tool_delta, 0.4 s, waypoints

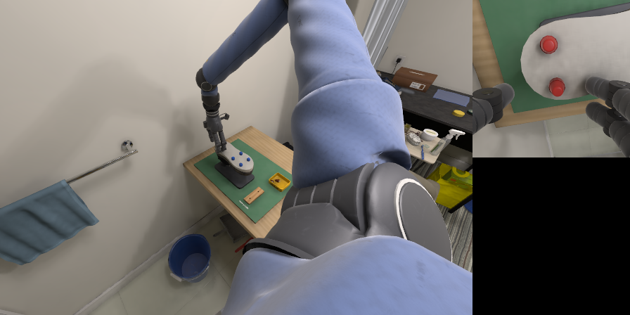R -106 673 791, 2 100 -1, 48 -2 -88, 77, tips 0 -52 177, 15 46 178, -15 50 178. Base. Head -50 44. Camera 847, 0 70 72, 100 0 0

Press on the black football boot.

R502504510502499501516t500500500i500531500m500500500 B500500500
